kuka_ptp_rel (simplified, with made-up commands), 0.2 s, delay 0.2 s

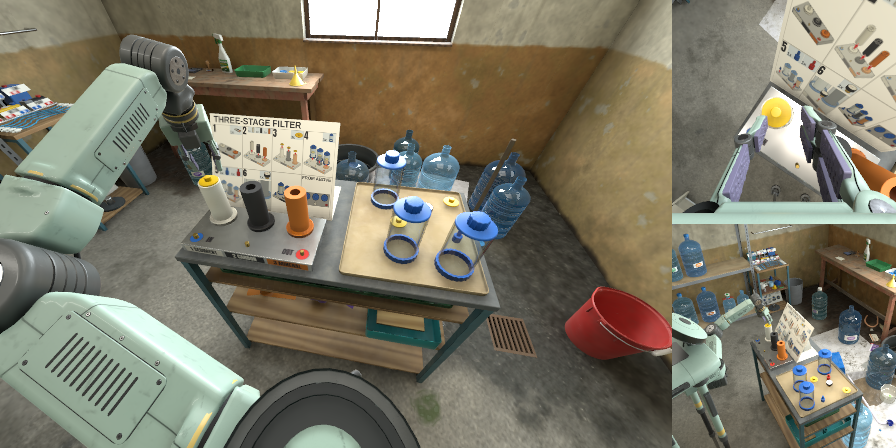R joints -64 102 70 80 94 93 -32, 821 251 236, 36 12 -93, 27 -96 -2, 42. Torso joints 585. Camera 236 -10 558, 70 -9 -70, -12 -99 0

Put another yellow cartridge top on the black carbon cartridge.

PTP_REL {A1 0.95, A2 0.04, A3 -0.53, A4 5.75, A5 -1.45, A6 0.11, A7 -3.71}
